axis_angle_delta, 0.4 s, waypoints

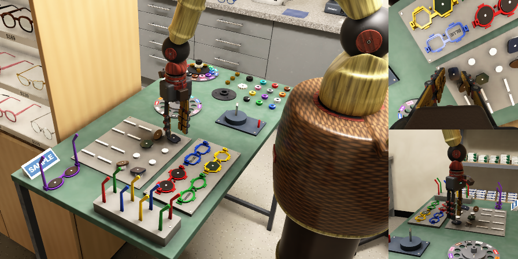R 513 -130 50, 0 0 -100, 76 65 0, 45. Base. Camera 378 920 754, 6 -83 -55, -100 -9 3

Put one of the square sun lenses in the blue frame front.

position: 0.7 -0.6 -0.4; rotation: 0.00 0.01 1.00 7.3
base: 0.0 0.0 0.0
